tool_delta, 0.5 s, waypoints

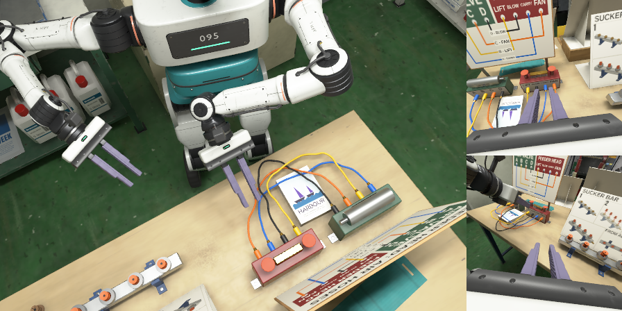R -323 940 382, 70 55 -46, -55 0 -83, 24. L -22 966 326, 39 59 -71, -88 0 -48, 24. Base. Camera 1136, -6 91 42, 100 7 0

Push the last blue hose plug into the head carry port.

R499500499 L503500484500500501500
